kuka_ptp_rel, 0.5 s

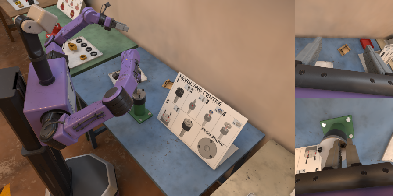R joints 120 9 73 92 92 95 -157, 435 51 979, 0 0 -100, -41 91 0, 15. L joints 143 110 73 130 65 72 16, 472 401 1152, 90 -18 -39, -3 -93 35, 94. Torso joints 681. Base. Camera 281 -899 1883, 17 68 -71, 97 -25 -1

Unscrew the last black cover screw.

R: PTP_REL {A1 0.20, A2 0.13, A3 0.01, A4 0.58, A5 0.12, A6 -0.13, A7 23.83}
R: GRIP(13.7)
